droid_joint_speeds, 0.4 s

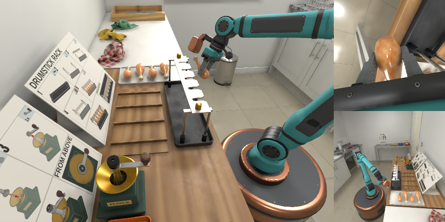R joints 57 -21 123 21 66 1, 352 -318 929, 39 0 -92, 84 42 35, 44. Camera 798 410 1394, -25 -71 -65, -95 33 1

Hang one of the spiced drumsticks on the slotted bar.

[-0.05, -0.26, 0.23, 0.25, -0.39, -0.60, 0.67]
